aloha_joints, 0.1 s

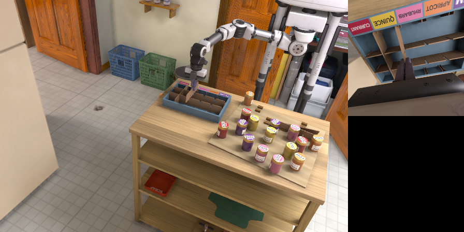R joints 83 99 -99 72 102 -81 -13, 674 -462 941, 6 0 -100, -1 100 0, 1. Torso joints 663. Base. Camera 1989 -33 1783, -74 -30 -60, -42 91 6
[1.449, 1.728, -1.734, 1.254, 1.783, -1.407, -0.225, 0.01, 0.663, 0.000, 0.000, 0.000]

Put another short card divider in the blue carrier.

[1.474, 1.721, -1.752, 1.284, 1.788, -1.355, -0.225, 0.00, 0.664, 0.000, 0.000, 0.000]
